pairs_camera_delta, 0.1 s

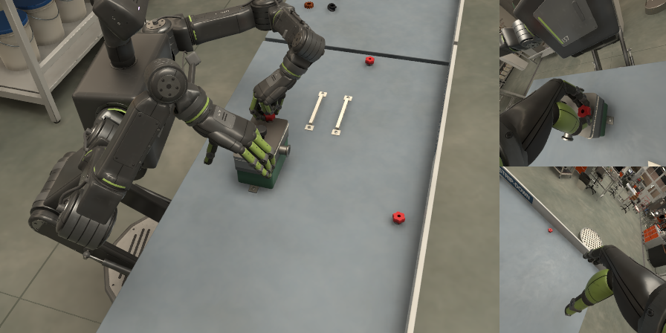R -21 -10 1039, 7 70 72, 98 7 -16, 96, tips 15 -12 123, 21 106 124, 4 106 125, -13 107 122, -28 104 102. L 53 -144 1468, 7 68 73, 95 -26 15, 20, tips 17 -31 124, 24 -63 126, 7 -68 124, -10 -43 56, -22 -42 51. Base. Camera 1092, -7 -69 -72

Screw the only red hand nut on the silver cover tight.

R: position x=+1 y=+1 z=+0 rotation rx=+0.0 ry=+0.0 rz=+0.0 | L: position x=+2 y=+3 z=-4 rotation rx=+2.2 ry=+18.5 rz=+19.6 grip=-15 thumb thumb_x=-3 thumb_y=-31 thumb_z=-13 index index_x=-3 index_y=+17 index_z=-6 middle middle_x=-1 middle_y=+14 middle_z=-5 ring ring_x=+0 ring_y=+0 ring_z=+0 little little_x=+1 little_y=+1 little_z=+1 | base forward=+0 left=+0 turn_left=+0.0
